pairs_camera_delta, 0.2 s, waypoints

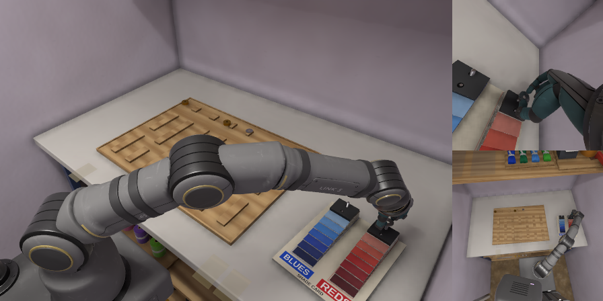R 356 159 730, 4 78 62, 87 -33 37, 9, tips 15 23 91, 15 53 92, 5 37 54. Base. Camera 651, -4 -79 -62

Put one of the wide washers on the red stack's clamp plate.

position x=+2 y=+6 z=+5 rotation rx=+2.3 ry=-0.2 rz=+0.2 grip=-9 thumb thumb_x=+0 thumb_y=+4 thumb_z=-2 index index_x=+0 index_y=-4 index_z=-2 middle middle_x=+0 middle_y=+0 middle_z=+0 | base forward=+0 left=+0 turn_left=+0.0
